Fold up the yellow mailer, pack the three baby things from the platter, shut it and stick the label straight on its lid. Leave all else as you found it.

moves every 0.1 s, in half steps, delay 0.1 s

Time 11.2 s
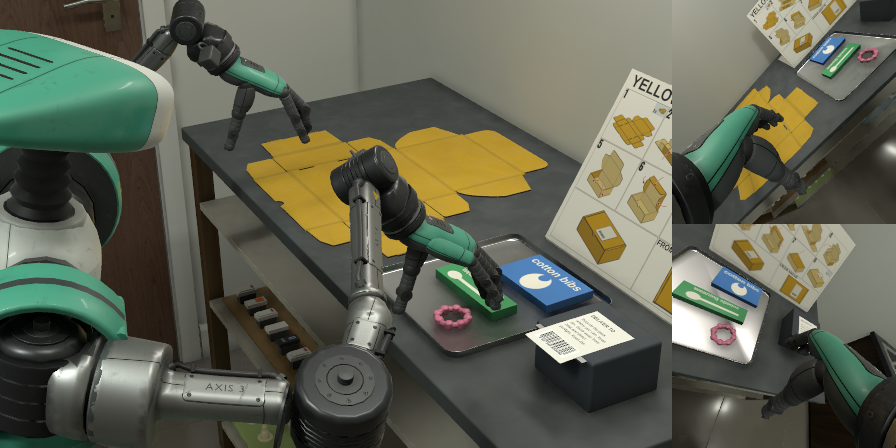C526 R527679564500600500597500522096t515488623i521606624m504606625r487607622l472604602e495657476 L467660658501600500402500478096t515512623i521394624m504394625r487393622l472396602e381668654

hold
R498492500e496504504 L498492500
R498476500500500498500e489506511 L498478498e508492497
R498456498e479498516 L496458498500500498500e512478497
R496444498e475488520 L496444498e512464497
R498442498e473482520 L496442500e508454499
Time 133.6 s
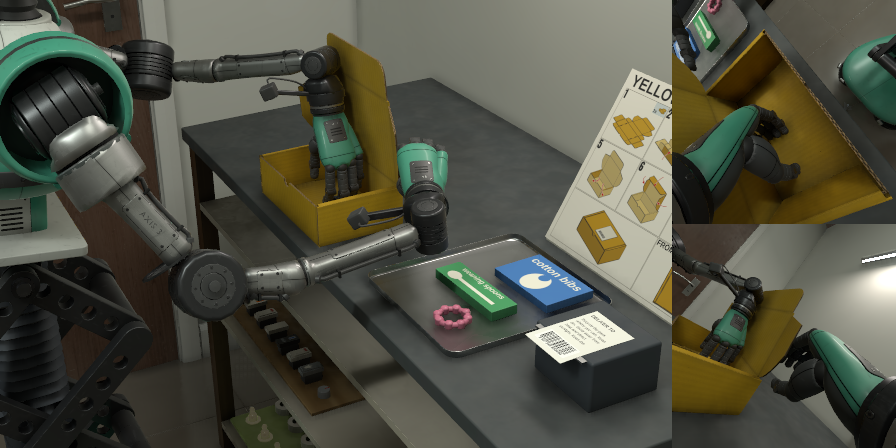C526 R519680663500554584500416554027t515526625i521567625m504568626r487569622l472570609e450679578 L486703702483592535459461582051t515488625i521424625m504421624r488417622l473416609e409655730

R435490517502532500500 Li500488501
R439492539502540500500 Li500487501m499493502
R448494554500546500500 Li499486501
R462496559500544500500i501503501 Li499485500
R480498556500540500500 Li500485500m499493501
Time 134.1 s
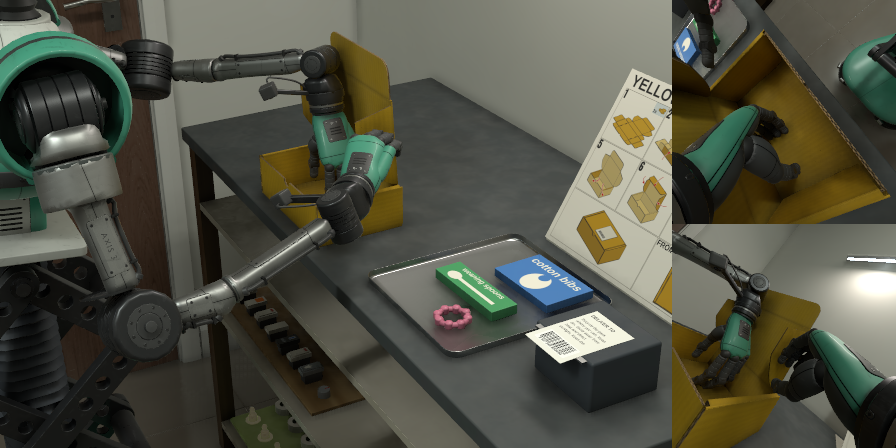C526 R506677669528554580518416550026t515526625i521565625m504568626r487569622l472570609e428688568 L486702702483592535459461582052t515488625i521422625m504420625r488417622l473416609e409655730

R492498555502536498500i501504501e469518536 Li500484500
R502498558502536498500 Li500484500
R511500561502536498500e426536634 Li500483499m499493501
R520504555500534500500e434520631
R523504540498526500500e454506604 Li500482499
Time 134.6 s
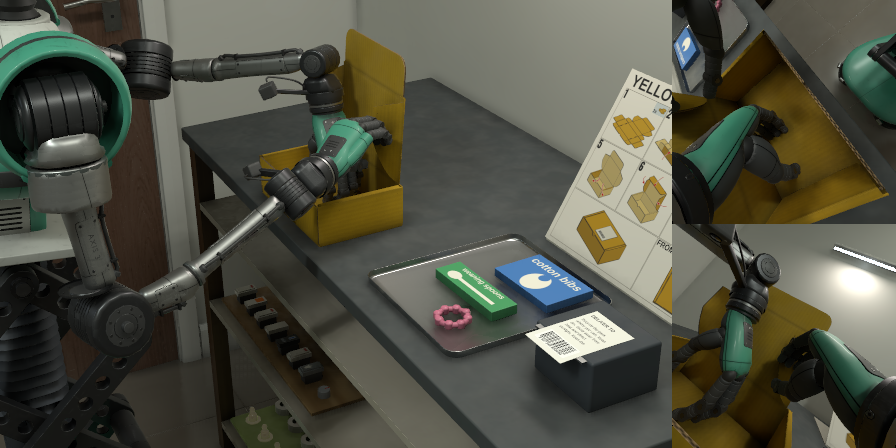C526 R505676682552552567532415541027t515526625i522568626m504567625r487569622l472570609e415694582 L486702702483592535459461582054t515488625i521421625m504418625r488417622l473416609e409655730

R510504505498502500500i499500500m500501500e501500510
R494502470498480500500i499499500r501500500 Li500482500
R488502445496464502500i500498500e581474350 Lm500495502
R487504437494458504500e587454347
R495502432488456507500i500499499e579444374 Li500481499
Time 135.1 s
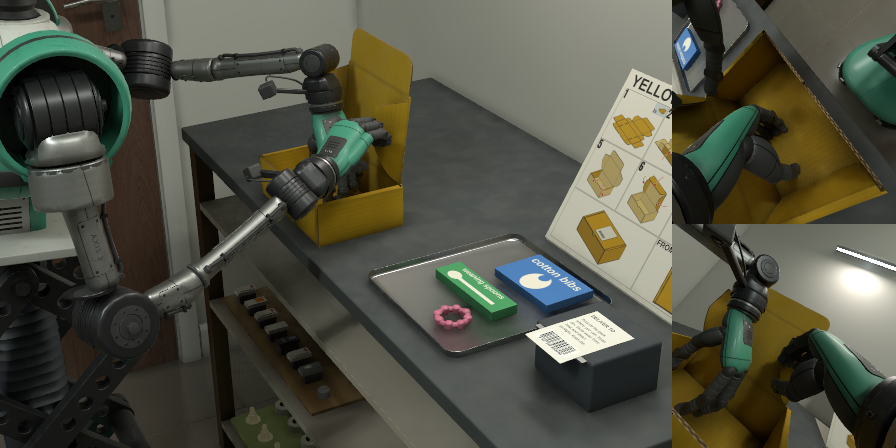C526 R504677678546554571528416546027t515526625i521568626m504567625r488568622l472570609e418693579 L486702703483592535459461582055t515488625i521420626m504417625r488417622l473416609e409655730

R499500434485456509500
R505492431479458510500
R511488427473462510500 Li500480498
R518484422465472511500 Li500479498
R524480422459484511500
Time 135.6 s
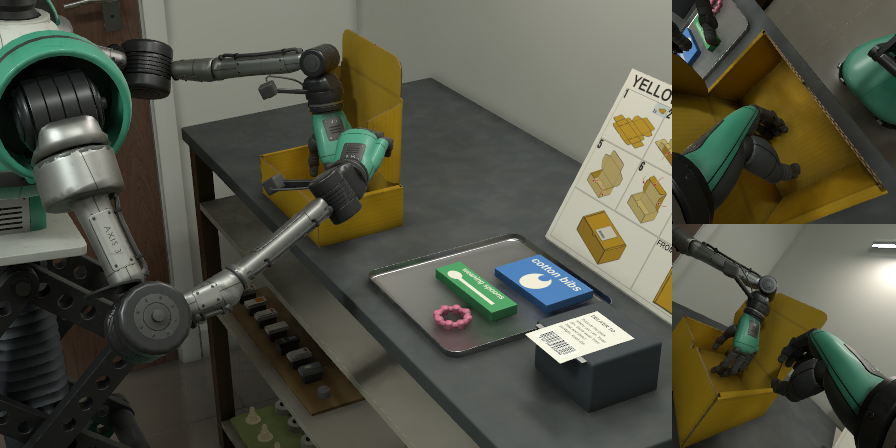C526 R503676660516569571514427567027t515526625i521567625m504568625r488568622l472570609e433680556 L486702703483592535459461582055t515488625i521420625m504417625r488417622l473416609e409655730

R523478432459490509500 Lm499496501
R522482444465494509500 Li500479498
R515490465478496506500
R509496485490500503500
Li500479498
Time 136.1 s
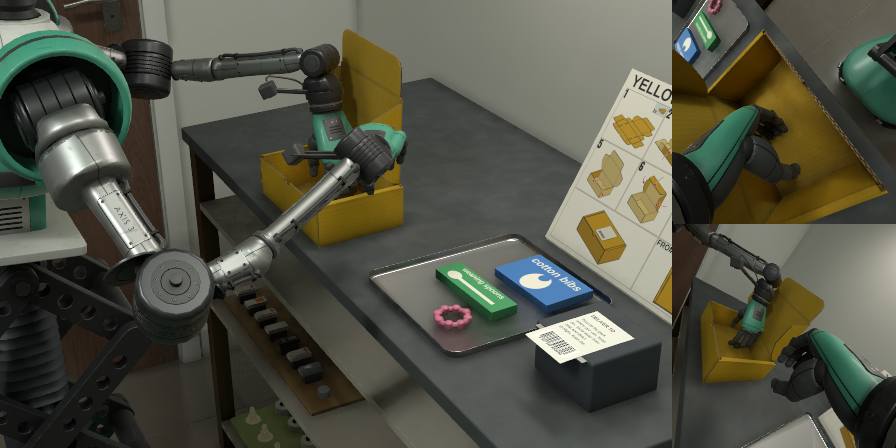C526 R506672646507586550513449585027t515526625i521567625m504568625r488568622l472570609e444665545 L486702703483592535459461582055t515488625i521419625m504417625r488417622l473416609e409655730

R504502502 Li500478498
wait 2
Lm499497501
R506504502
Li500477498
R506504502
hold
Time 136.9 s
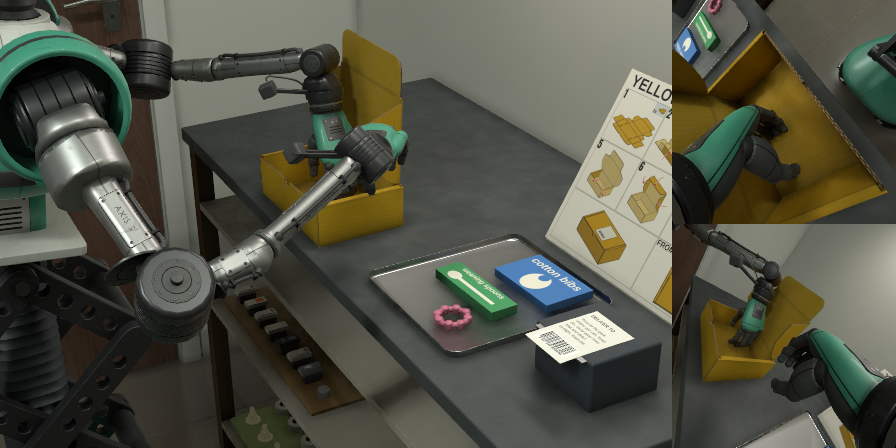C526 R507672646508586550513450585027t515526625i521567625m504568625r488568622l472570609e445664545 L486702703483592535459461582055t515488625i521419625m504417625r488417622l473416609e409655730

Lm500498501
R508502499t500498500i500503501m500503500r500503500l500503500 L498516502
R533506489494512504500t500492500i500509501m500508500r500508500l500508500 L494494500502498502500
R562510477487524509500t500487500i500513500m500513500r500512500l500513500 L488464499500498500500i501477498
R590512465481538513500t500484500i500516500m500516500r500514500l500516500 L474430496496496496500i501483497m500501500
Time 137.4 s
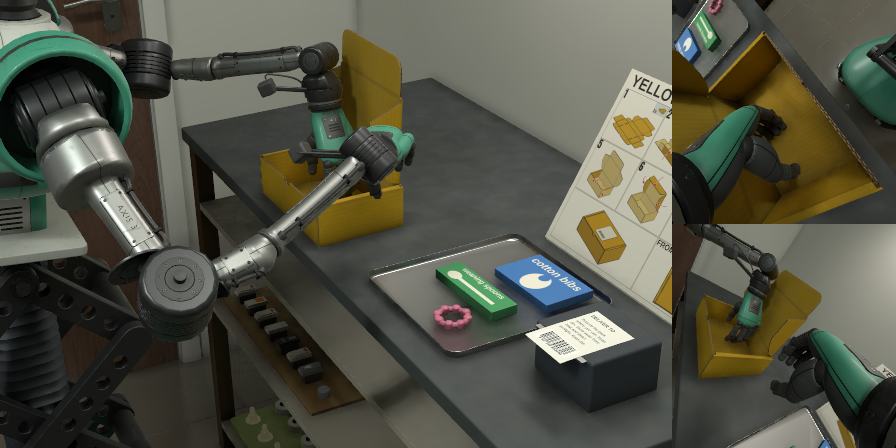C526 R511673644508588547519452586038t515521625i521574626m504573625r488574622l472576609e446664545 L485700703482592535459461582063t515488625i521405625m504415626r488417622l473416609e409655731

R605512458479544514500t500483500i500517500m500517500r500516500l500515498 L458404501489492493500i500508501m500502499
R611514454479548514500t500482500i500517500m500517500r500518500l500513496 L437410515477486486500i500519502m500502499
R613514453477550516500t500483499i500516499m500517500r500515500l501509496 L422430530464482481500i500518502
R615516455475550516500t500487498i500512499m500513500r500512500l500512494 L419454546458480477500m500501500e371526570
R617516457475550516500r500508500 L424470558458478475500i500504500e358520561
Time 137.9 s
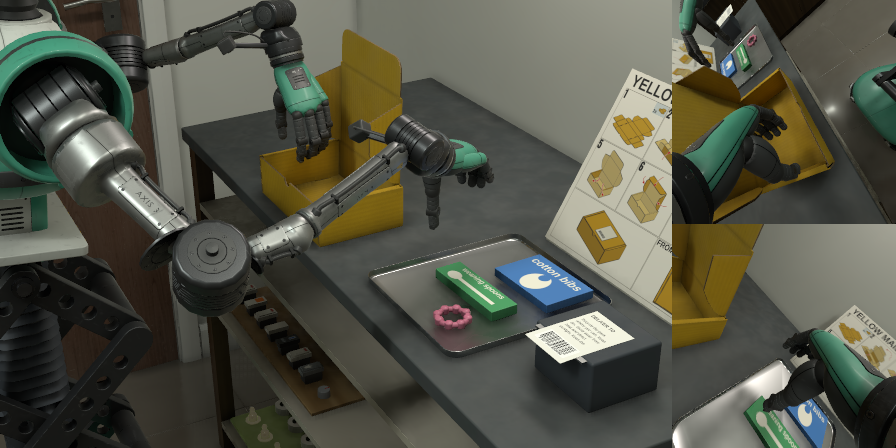C526 R538678633509596526556474578094t515493624i521602625m504601626r488600622l472598605e456658550 L472681705492598516447483583057t515488625i521416626m504418625r488417622l473416609e395656742

R617518455477550514500t500497499i500502499r500505500 L435484573460474473500
R615520453477548514500 L446492584464472473500
R603532458479544512500 L457498595466470470500
R586548468481536509500 L463500601468470470500
R551564480486522505500 L469502593472472474500
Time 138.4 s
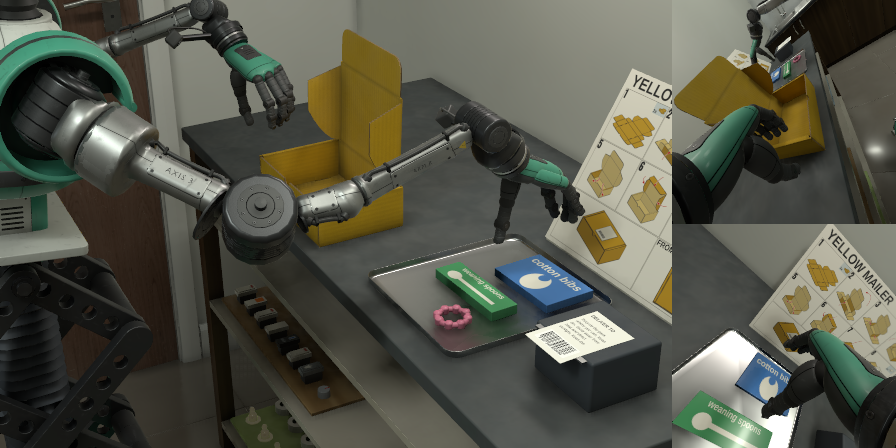C526 R566684622501600504585497553096t515488623i521601626m504606626r488606622l472605602e470651568 L459677724519597485430524567055t515488625i521418626m504418625r488417622l473416609e359659753

R519564493 L475502574478476480500
R502544498 L485502543487486489500
R500518500
R500502500
hold
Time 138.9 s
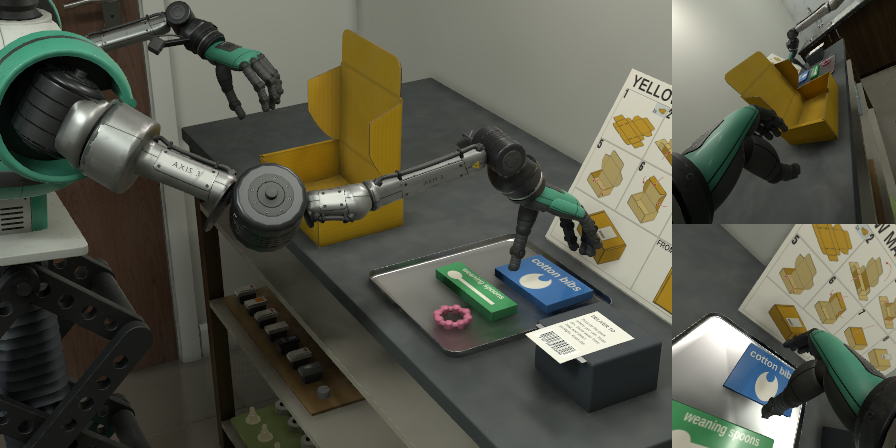C526 R570694620500600500588500547096t515488623i521601626m504606626r488606622l472605602e472651576 L455677736533591477426541553055t515488625i521418626m504418625r488417622l473416609e342658751

hold
hold
L500500500
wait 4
R498504500
R498510500
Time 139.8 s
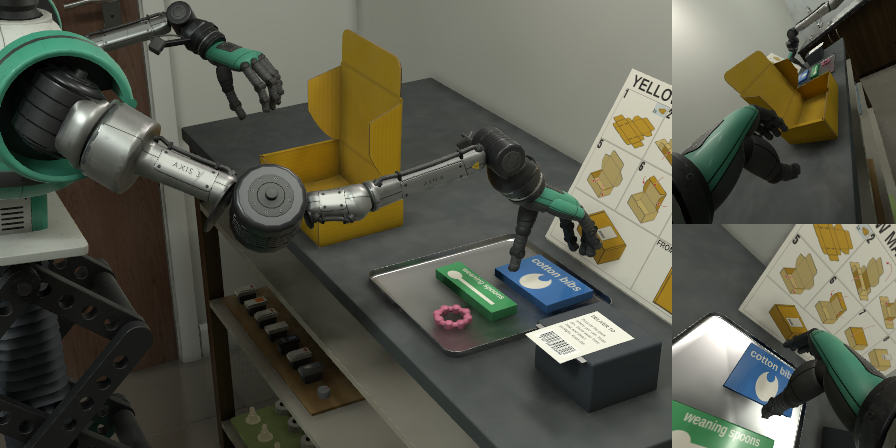C526 R570695620500600500588500547096t515488623i521601626m504606626r488606622l472605602e472651576 L455678737533592477425540553055t515488625i521418626m504418625r488417622l473416609e342658751

R498512500
R498512500
R498510500
R498510500
R498510500
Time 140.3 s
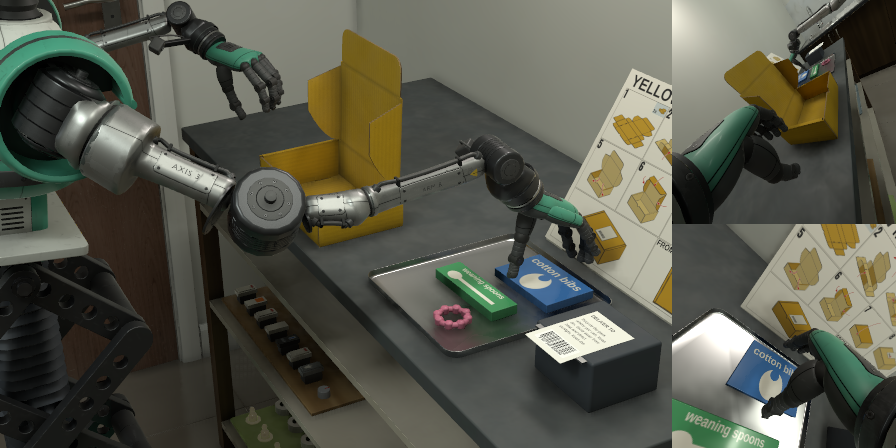C526 R570698620500600500588500547096t515488623i521601626m504606626r488606622l472605602e471652576 L455678736533592477425540553055t515488625i521418626m504418625r488417622l473416609e342658751

R500512500
R500512500
R500512500
R500512500
R500512500
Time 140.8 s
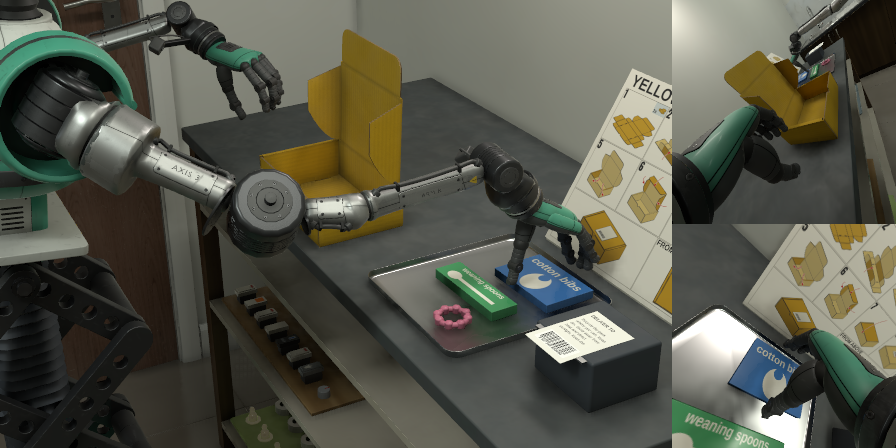C526 R570701620500600500588500547096t515488623i521601626m504606626r488606622l472605602e471653576 L455678737533592477425540553055t515488625i521418626m504418625r488417622l473416609e342658751

R498512498
R498512498
R500510500
R500510500i500505499
R500514500i500505498
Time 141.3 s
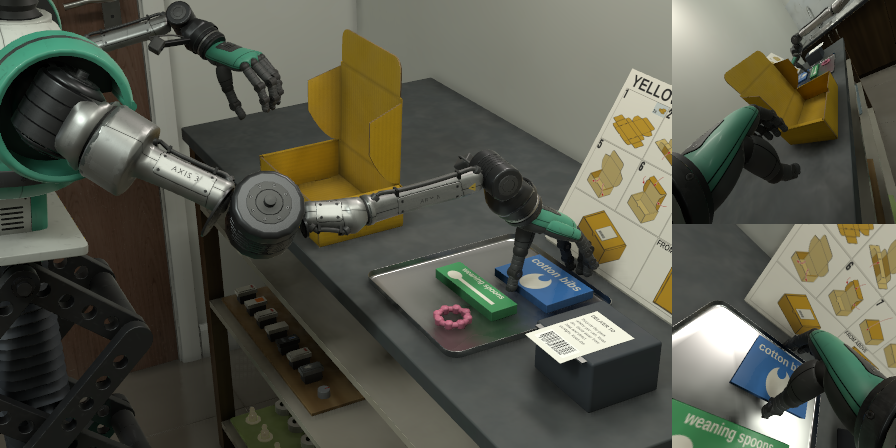C526 R570703620501600500588499547096t515488623i521602625m504606626r488606622l472605602e471654577 L455678736533592477425540553055t515488625i521418626m504418625r488417622l473416609e342658751

R500516500i500504499
R500514500
R500512500
R498498500i500499501
Ri500498501
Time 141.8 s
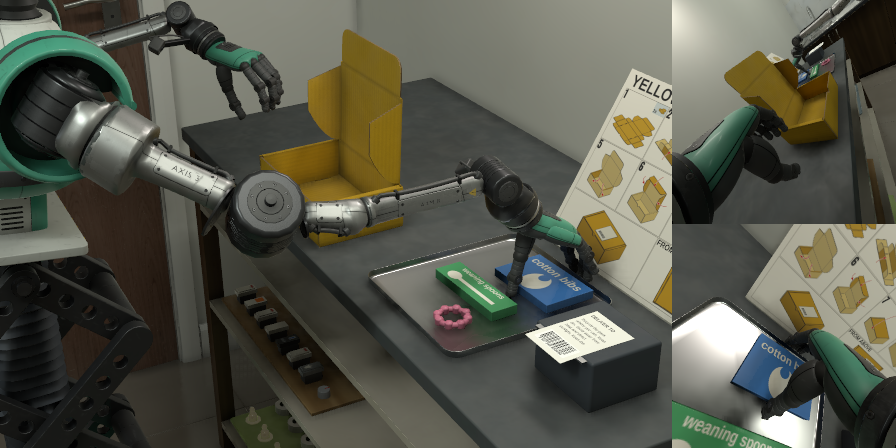C526 R570705620500600500588500547096t515487623i521608623m503606625r488606622l472605602e471654578 L455678737533592477425540553055t515488625i521418626m504418625r488417622l473416609e342658751

R500500498m501500500
Ri500498501
Ri500498501
hold
Rt500508502m500497500r500498500l500498501
Rt500510502m500495500r500495500l500496502
Rm499500500
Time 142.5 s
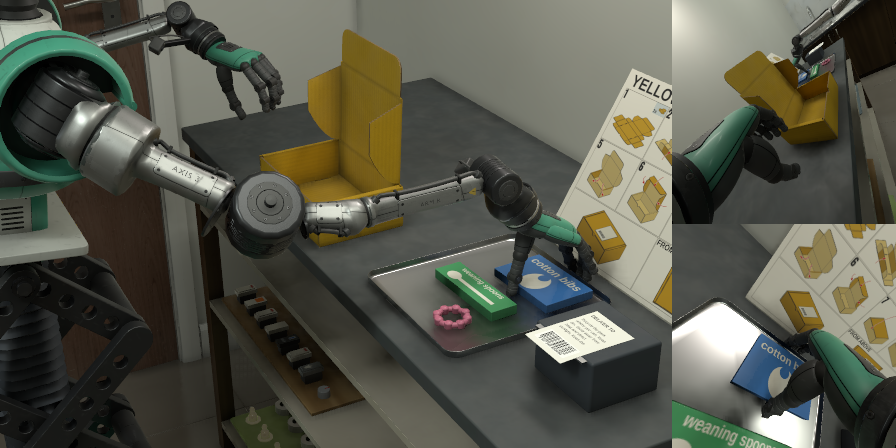C526 R570705620500600500588500547096t515490623i521607624m504606625r488605622l472603603e471654578 L455678737533592477425540553055t515488625i521418626m504418625r488417622l473416609e342658751

Rt500507500i500499500m500501500r500502500
Rt500507500
Rt500507500
Rt500508501l500503498
Rt500508501
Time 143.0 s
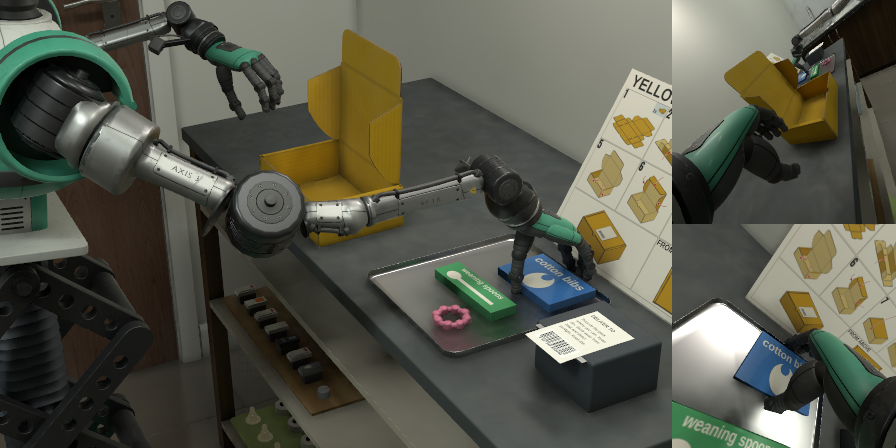C526 R570705620500600500588500547093t515498624i521606624m504606625r488607622l472601604e471654578 L455678737533592477425540553055t515488625i521418626m504418625r488417622l473416609e342658751

hold
hold
hold
Rt500507500
hold
Rt500509500
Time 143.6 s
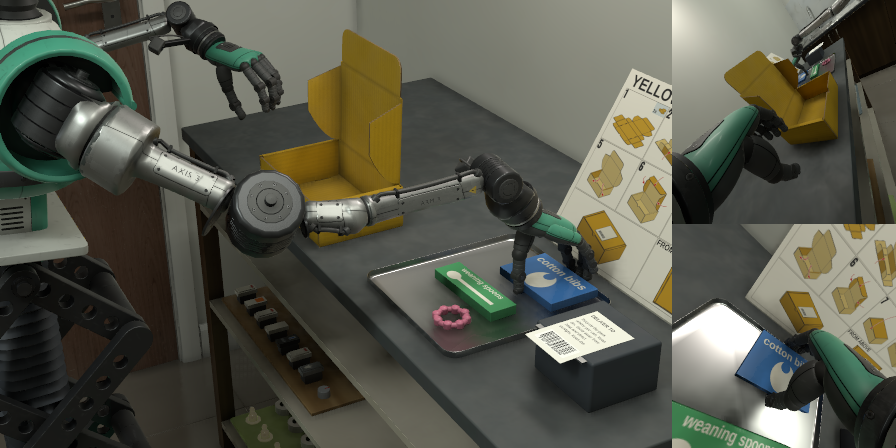C526 R570705620500600500588500547089t515502624i521606624m504606625r488607622l472604602e471654578 L455678737533592477425540553055t515488625i521418626m504418625r488417622l473416609e342658751

Rt500513500
Rt500516499i500496501m500499500l500496503
Rt501522499i500492503m500497501r500499500
Rt501527498i500488504m500494501r500498500l500501500
Rt501527497i500487503l500501500
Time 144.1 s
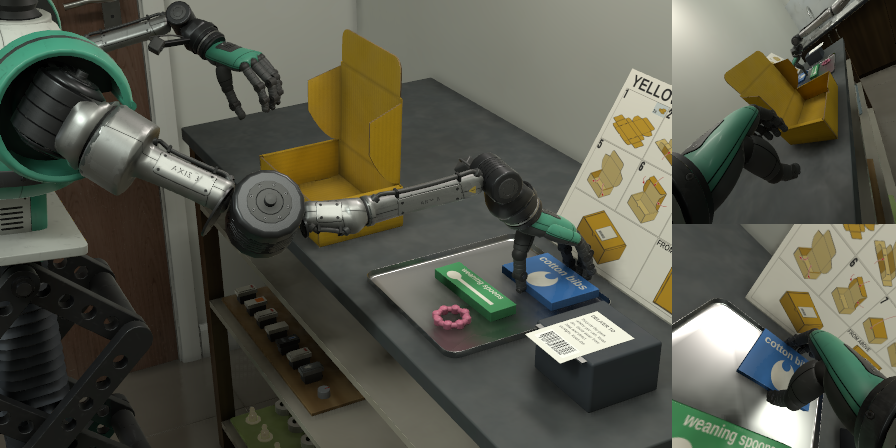C526 R569705620500600500588500547083t515507624i521606624m504606626r488606622l472601604e471654578 L455678736533592477426540553055t515488625i521418626m504418625r488417622l473416609e342658751

Rr500498500l500499500
Rl500499500
Ri499489503r500498500l500502499
R500506500500500500500l500499501
R500502500t501520498i500492502m500496500
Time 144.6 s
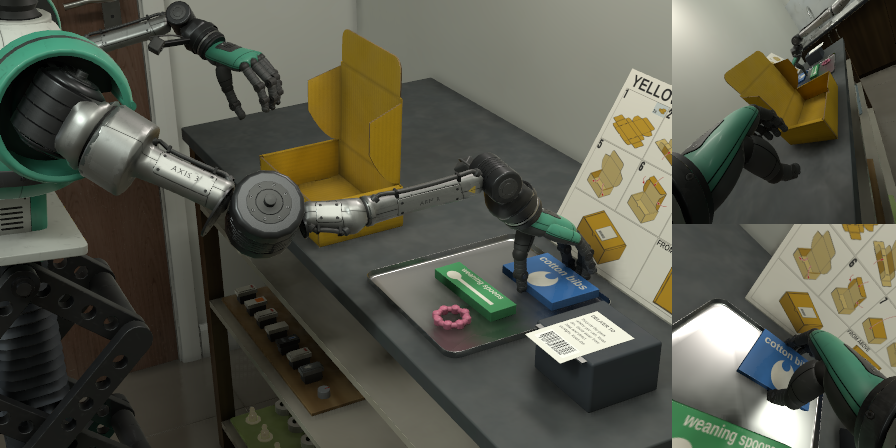C526 R569705620500600500588500547082t515508625i521605624m504605626r488604622l472603603e471654577 L455678736533592477425540553055t515488625i521418626m504418625r488417622l473416609e342658751

R500486500t500506500i500497501m500499500r500499500l500498501
R500466500t500499500i500501500m500501500r500501500l500502499
R502448500t500499500i500502499m500500501r500502500
R502446500t500498500r500503500l500503498
R512464503500504500500t500497500m500499500l500502499
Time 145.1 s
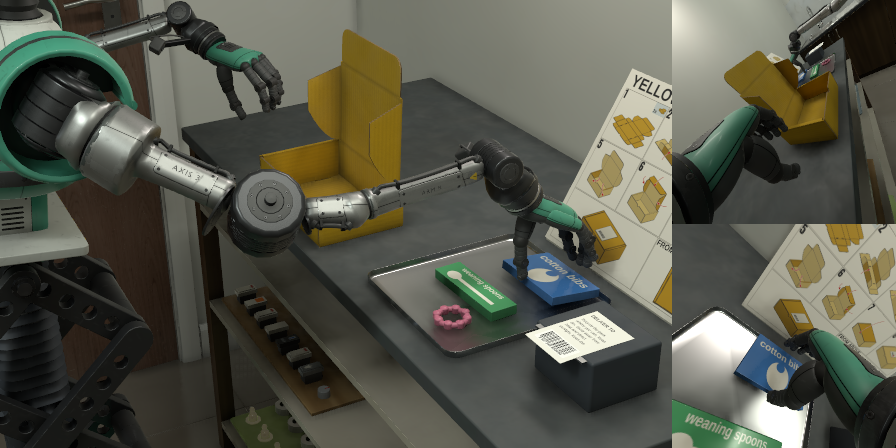C526 R570698620500600500588500547083t515507624i521604625m504606626r488605622l472603603e471653576 L455678736533592477425540553055t515488625i521418626m504418625r488417622l473416609e342658751

R521484506500508500500t500491499i500503499m500500499l500504497
R517498507t500483499m500501499l500506497
Rt500484498l500503498
R500498500500502500500l499501500
R500498498i500501500
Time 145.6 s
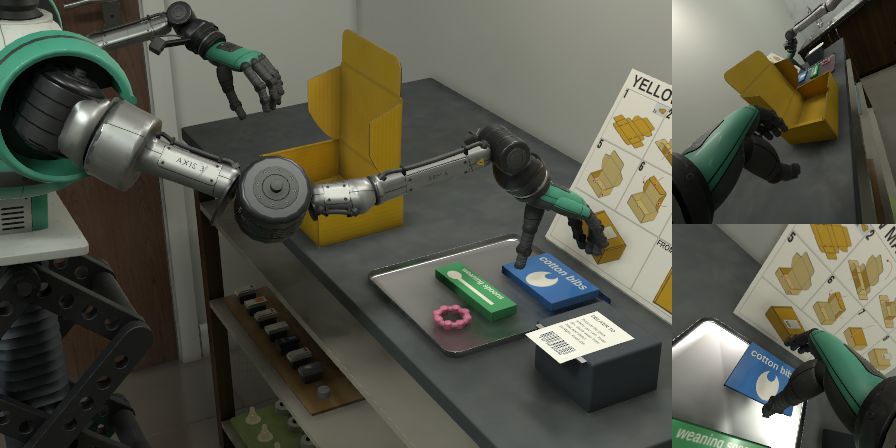C526 R573695621500600500590500544096t515488623i521605624m504606625r488607621l472606601e473650579 L455678737533592477425540553055t515488625i521418626m504418625r488417622l473416609e342658751

Rt501500500l500498501
R500500500
Rt500501501
R498504498
R498508498
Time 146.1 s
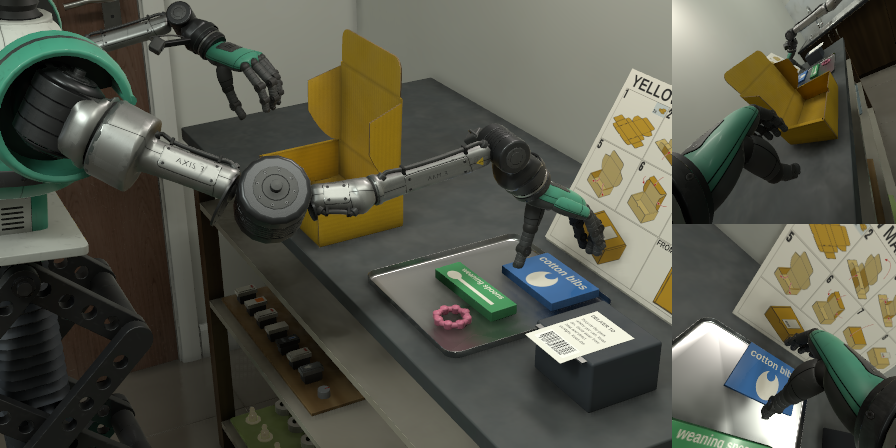C526 R573695621500600500590500543096t515488623i521606624m504606625r488607621l473601604e473650579 L455678737533592477425540553055t515488625i521418626m504418625r488417622l473416609e342658751

R498512498
R498512500
R498512500
R498512500
R498512498
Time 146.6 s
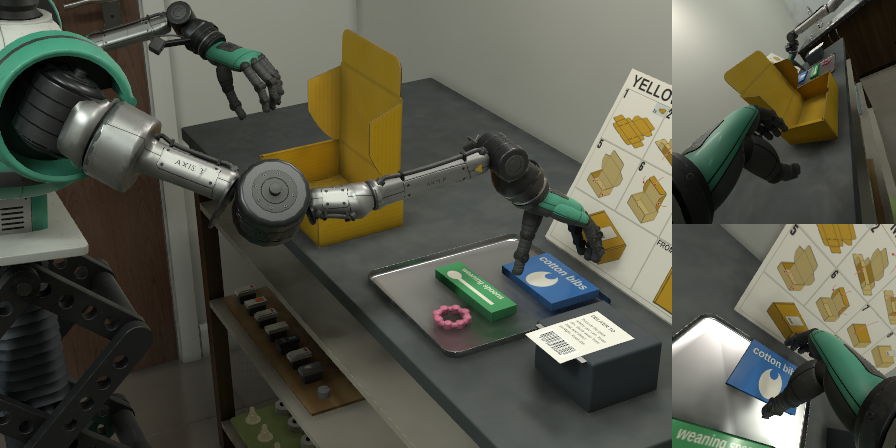C526 R572697621500600500590500543096t515488623i521606624m504606625r488607621l473601604e473651579 L455678737533592477425540553055t515488625i521418626m504418625r488417622l473416609e342658751

R500512498
R500512500
R500510500
R500510500
R500510500
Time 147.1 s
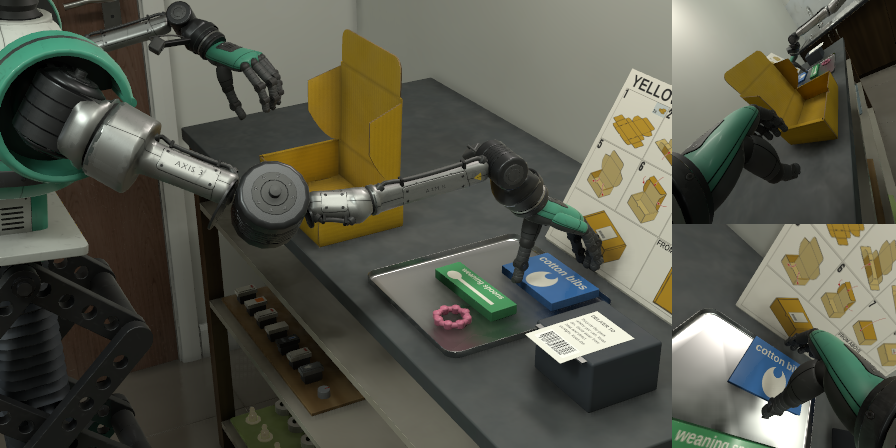C526 R572701621500600500590500543096t515488623i521606624m504606625r488607621l473601604e472652580 L455678737533592477425540553055t515488625i521418626m504418625r488417622l473416609e342658751

R500512500
R500512500
R500512500
R498510500
R498510500
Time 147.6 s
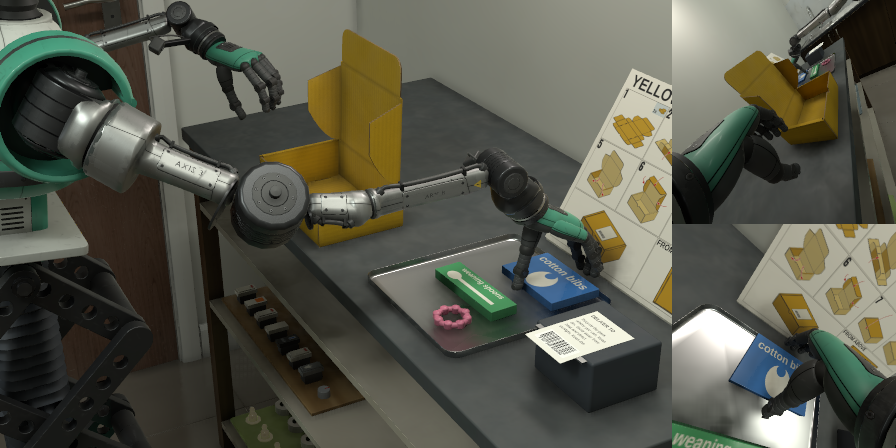C526 R572704621500600500590500543096t515488623i521606624m504606625r488607621l473601604e472652581 L455678737533592477425540553055t515488625i521418626m504418625r488417622l473416609e342658751

R500510500
R500512500
R500512500
R500514498
R500500500
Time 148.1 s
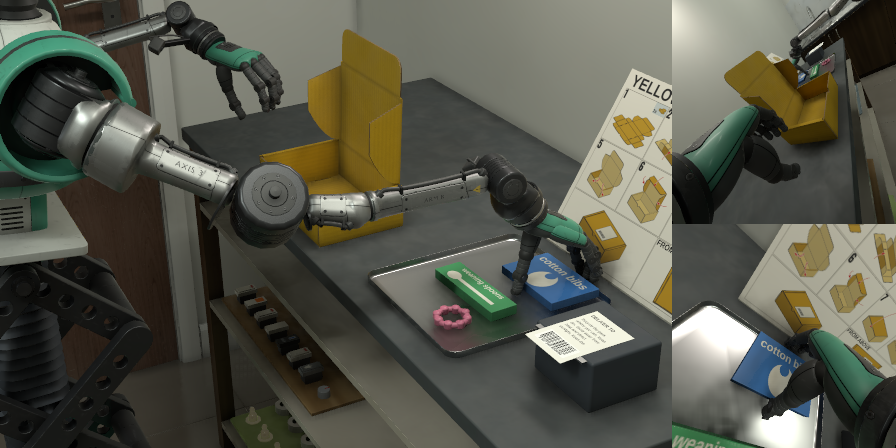C526 R572706621500600500590500543096t514487623i521606624m504606625r488607621l473601604e472653581 L455678737533592477426540553055t515488625i521418626m504418625r488417622l473416609e342658751

hold
Rt501501500
R500500498
hold
hold
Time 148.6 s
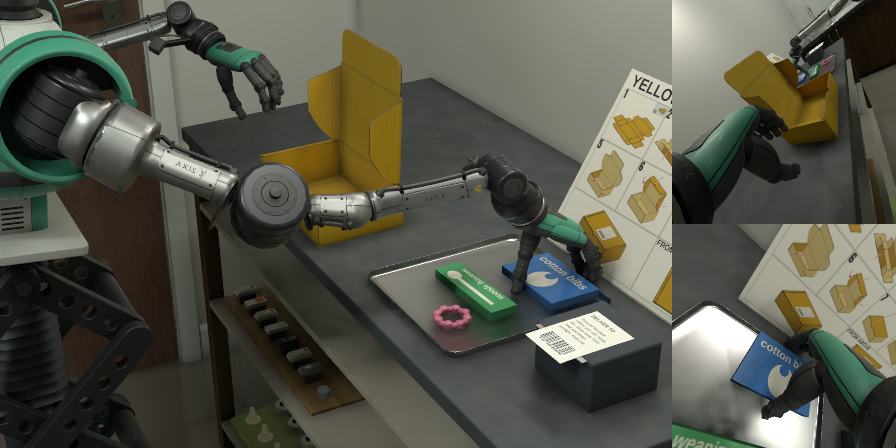C526 R572705621500600500590500543096t515487622i521606624m504606625r488607621l473601604e472653581 L455678736533592477425540553055t515488625i521418626m504418625r488417622l473416609e342658751

Rt500511502i500492501m500496500r500496500l500496502
Rt500512502i500491501m500495500r500495500l500495503
Ri500493500m500495500r500495500l499495503
Rt500508501i500494500m500495500r500495500l499496502
Rt500507500i500498500m500495500r500495500l500496502
Rt500502500m500495500r500495500l500495502
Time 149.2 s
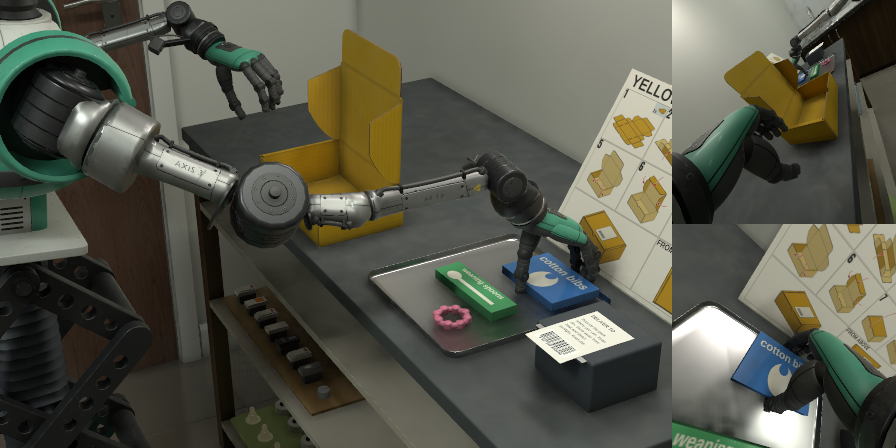C526 R572705621499600500590501543088t515495624i521597625m504600625r488600622l472594607e472652581 L455678737533592477425540553055t515488625i521418626m504418625r488417622l473416609e342658751

Rm500495500r500495500
Rt500506501i500496501m500499500r500499500l500501500
Rt500514501i500493501m500499500r500499500
Rt501521501i500490501m500497500r500498500
Rt501523501i500489501m500496500
Rt501522501i500488501m500495500r500497501l500501500
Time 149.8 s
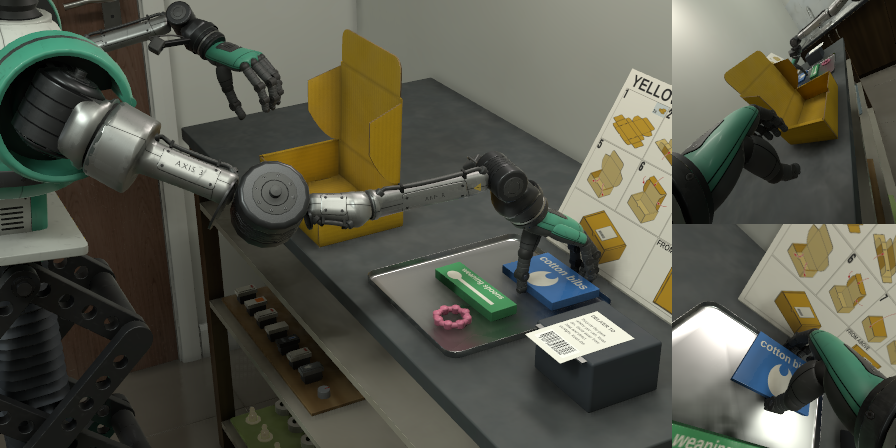C526 R572705621499600500590501543083t515498624i521595625m504597625r488596621l473591609e472652581 L455678736533592477425540553055t515488625i521418626m504418625r488417622l473416609e342658751

Rr500496501
Rr500497501
Rm500495500r500498500
R500496500
R500472500
R500440500
R498402500r500497500
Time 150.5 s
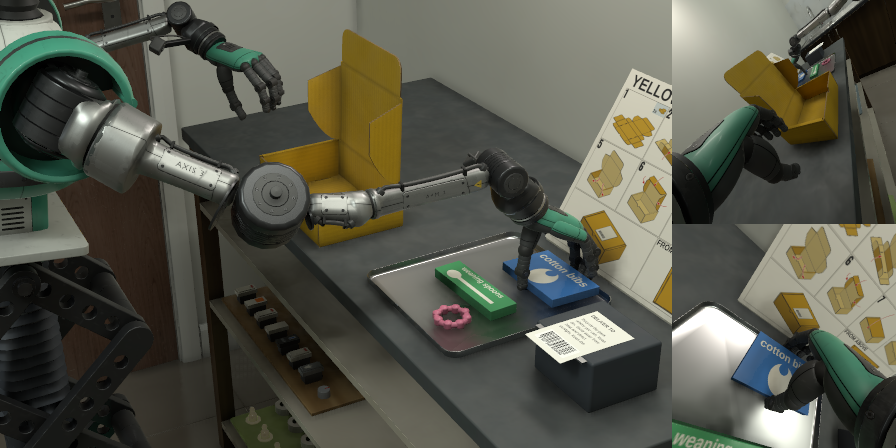C526 R572702621499600500590501543082t515499624i521595625m504596625r488596621l472592608e472652581 L455678737533592477425540553055t515488625i521418626m504418625r488417622l473416609e342658751

R486388505
R463402511500500502500
R465448511r500497501
Ri499488501m500494500r500497500l500499500
R498500500
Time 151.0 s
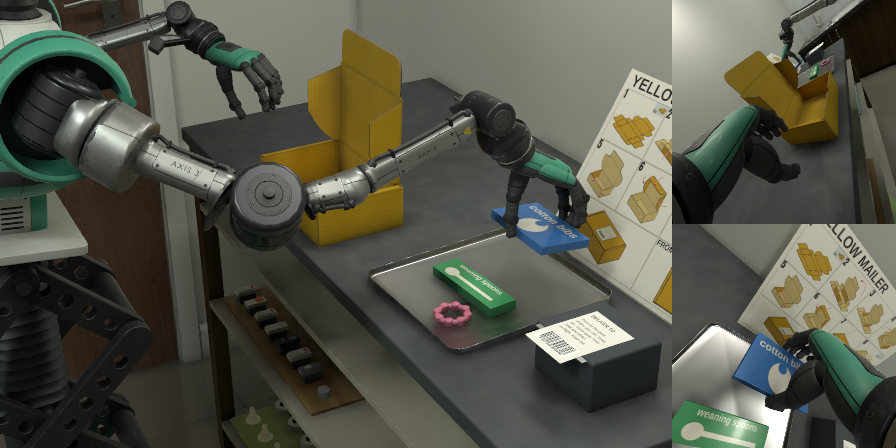C526 R567682622499600499590501543080t515500624i521595625m504596625r488594622l472591608e472649574 L455678737533592477425540553055t515488625i521418626m504418625r488417622l473416609e342658751

hold
Rr500498500
R496496500
R475490508
R447482518
